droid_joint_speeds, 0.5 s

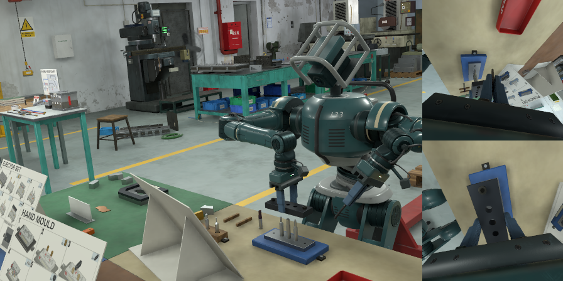R joints 95 3 -92 85 -84 88 -9, 423 68 146, -1 0 -100, 100 0 -1, 50. L joints 66 87 -58 122 104 -62 120, 423 286 209, 39 -47 -79, 91 5 42, 5. Torso joints 379. Base. Camera 1513 945 703, -65 -72 -23, -73 68 -9

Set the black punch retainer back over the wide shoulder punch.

[-0.02, 0.00, -0.02, -0.02, -0.02, -0.02, -0.02, 0.64, 0.00, 0.00, 0.00, 0.00, 0.00, 0.00, 0.00, 1.00, 0.000, 0.000, 0.000, 0.000]
